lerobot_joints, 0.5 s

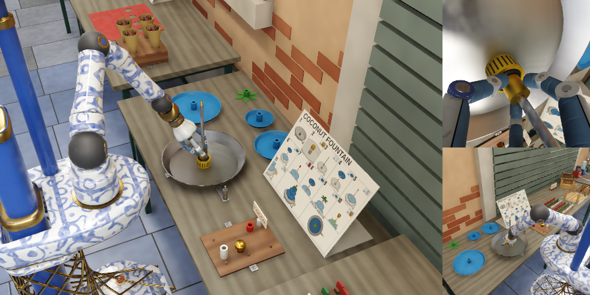R joints -73 54 -39 118 -13 9 94, 478 176 805, 46 -29 -84, 70 -46 55, 32, tips 0 -19 147, 16 9 147, -29 17 147. Torso joints 541. Base. Camera -18 -1133 2046, 30 69 -66, 91 -41 0
{"j1.pos": -72.5, "j2.pos": 53.8, "j3.pos": -39.1, "j4.pos": 118.4, "j5.pos": -12.7, "j6.pos": 9.3, "j7.pos": 94.2, "grip.pos": 22, "thumb_x.pos": 0.0, "thumb_y.pos": -19.3, "thumb_z.pos": 146.7, "index_x.pos": 16.2, "index_y.pos": 9.4, "index_z.pos": 147.0, "middle_x.pos": -29.0, "middle_y.pos": 16.6, "middle_z.pos": 147.5, "t1.pos": 540.6, "forward.pos": 0.0, "left.pos": 0.0, "turn_left.pos": 0.0}

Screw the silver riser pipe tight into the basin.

{"j1.pos": -72.5, "j2.pos": 53.8, "j3.pos": -39.1, "j4.pos": 118.4, "j5.pos": -12.7, "j6.pos": 9.3, "j7.pos": 94.3, "grip.pos": 5, "thumb_x.pos": 0.0, "thumb_y.pos": -2.8, "thumb_z.pos": 140.3, "index_x.pos": -3.5, "index_y.pos": -1.9, "index_z.pos": 137.5, "middle_x.pos": -10.1, "middle_y.pos": 5.7, "middle_z.pos": 139.5, "t1.pos": 540.6, "forward.pos": 0.1, "left.pos": 0.2, "turn_left.pos": 0.0}
